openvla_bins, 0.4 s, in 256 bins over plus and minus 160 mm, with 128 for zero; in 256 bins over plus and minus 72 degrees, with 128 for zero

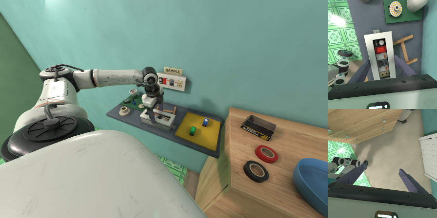R 503 443 -115, 0 79 62, 60 49 -63, 128. L -38 38 643, 8 67 74, 42 -69 59, 87. Base. Head 53 38. Camera 1343, 0 -79 -62

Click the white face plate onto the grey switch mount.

128 128 128 128 128 128 255 128 132 131 129 129 127 154 128 128 128 128 128
